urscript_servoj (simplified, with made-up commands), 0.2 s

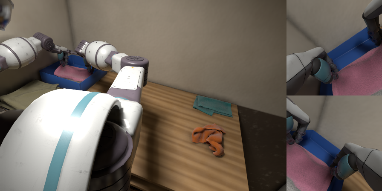R joints 99 5 -91 57 44 -58 70, 954 146 96, 13 8 -99, 99 -3 13, 0, tips 22 46 153, 31 65 156, 5 62 154. L joints 82 37 -55 61 50 -53 11, 987 353 99, 14 7 -99, -98 14 -13, 0, tips 22 -46 154, 31 -65 156, 6 -64 154. Torso joints 517. Base. Camera -105 -283 683, 81 2 -58, 9 -99 9
right: servoj([1.7200, 0.0851, -1.5871, 0.9993, 0.7739, -1.0068, 1.2193])
right: rq_move(255)
right: set_thumb([0.022, 0.046, 0.153])
right: set_index([0.031, 0.065, 0.156])
right: set_middle([0.005, 0.062, 0.154])
left: servoj([1.4354, 0.6399, -0.9604, 1.0722, 0.8801, -0.9269, 0.1922])
left: rq_move(255)
left: set_thumb([0.022, -0.046, 0.154])
left: set_index([0.031, -0.065, 0.156])
left: set_middle([0.006, -0.064, 0.154])
set_torso([0.517])
set_base([0.000, 0.000, 0.0000])

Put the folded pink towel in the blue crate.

right: servoj([1.7118, 0.0850, -1.5919, 0.9895, 0.7428, -0.9805, 1.2336])
right: set_thumb([0.026, 0.082, 0.137])
right: set_index([0.028, 0.040, 0.143])
right: set_middle([0.007, 0.050, 0.148])
left: servoj([1.4255, 0.6303, -0.9564, 1.0582, 0.8656, -0.8867, 0.1952])
left: set_thumb([0.026, -0.083, 0.137])
left: set_index([0.028, -0.038, 0.143])
left: set_middle([0.007, -0.054, 0.148])
set_base([0.000, 0.000, 0.0001])
